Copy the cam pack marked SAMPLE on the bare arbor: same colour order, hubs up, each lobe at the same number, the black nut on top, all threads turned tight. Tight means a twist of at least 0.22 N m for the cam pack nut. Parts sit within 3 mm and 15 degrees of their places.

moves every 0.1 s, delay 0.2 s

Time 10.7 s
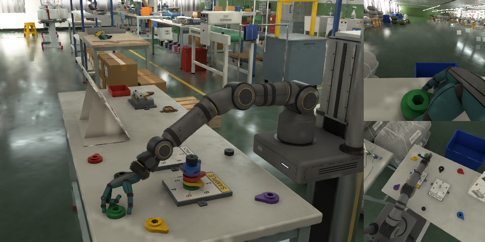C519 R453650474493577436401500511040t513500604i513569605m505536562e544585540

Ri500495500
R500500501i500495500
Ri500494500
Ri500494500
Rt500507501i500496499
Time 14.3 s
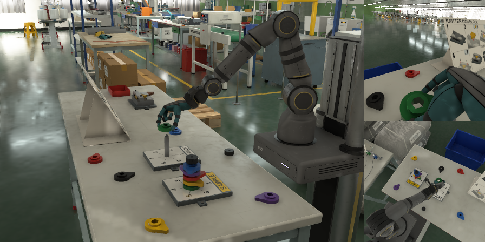C519 R486617559459576450422499562036t512502604i512563605m505538553e585531568

hold
hold
hold
R499501501
R497504501500502499500
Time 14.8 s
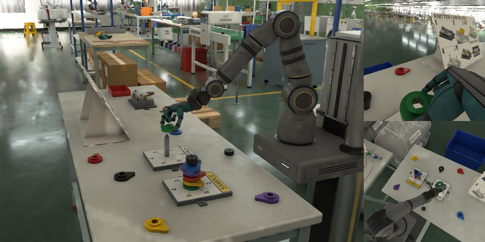C519 R487619561458577451424500565036t512502604i512563605m505538553e584531568

R494508502500504499500
R494512502501504499500
R496514502
R499513501501502500500
R499511501500501500500
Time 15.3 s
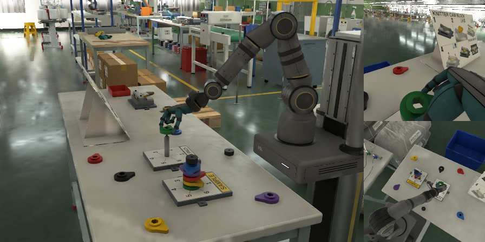C519 R485623562457577453427500568036t512502604i512563605m505538553e581532567

R500510500
R500510500
R500511500
R500513500
R500517500t499508500i502491499
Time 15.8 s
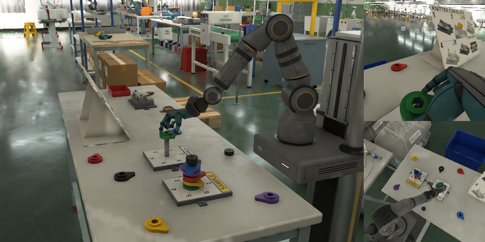C519 R485627562457577454427500569035t512503604i512564605m505538553e578533567

R500520500
R500525500
R500529500e477513496
R500530500
R500528500
